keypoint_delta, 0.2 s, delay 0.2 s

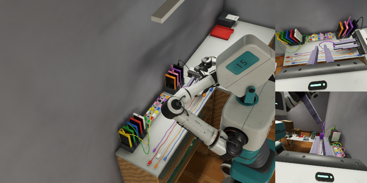R 153 1360 1262, -55 7 -83, -83 0 56, 15. L 128 1290 1182, -53 77 35, 55 0 83, 25. Base. Camera 1544, -8 72 69, 99 11 0

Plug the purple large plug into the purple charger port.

R493505488488484507513484491 L526520548501498502500499502 B500500500
